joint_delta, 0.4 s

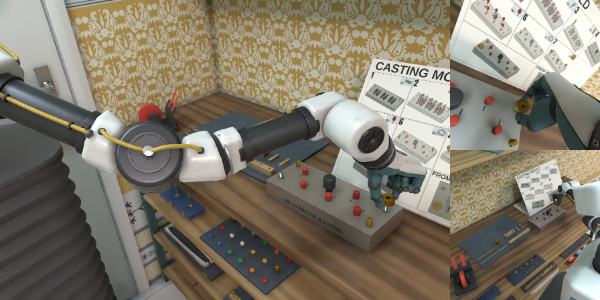R joints 35 52 52 47 -56 -8, 500 -690 76, 5 -1 -100, 93 -37 5, 13, tips 15 28 124, 15 67 125, 6 44 65, -10 41 59, -21 41 53. Torso joints 332. Base. Camera -99 -854 522, 63 61 -48, 65 -75 -10

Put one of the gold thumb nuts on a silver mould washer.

R503496491498505494487t500507499i501494499m500500500r500500500l500499501 B500500500
